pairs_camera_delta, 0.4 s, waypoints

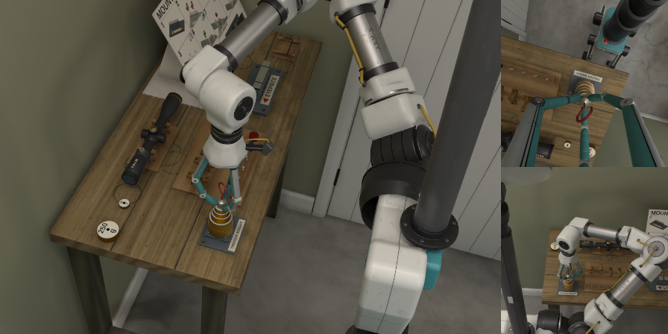R -61 73 1254, -8 67 74, -49 62 -61, 15, tips 0 -14 199, 12 8 200, -12 7 199. Camera 1092, 8 -67 -74

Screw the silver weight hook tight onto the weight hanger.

position x=+0 y=+0 z=+0 rotation rx=+1.4 ry=-12.9 rz=-14.4 grip=+7 thumb thumb_x=+0 thumb_y=-4 thumb_z=+0 index index_x=+2 index_y=+1 index_z=+0 middle middle_x=-3 middle_y=+1 middle_z=+0
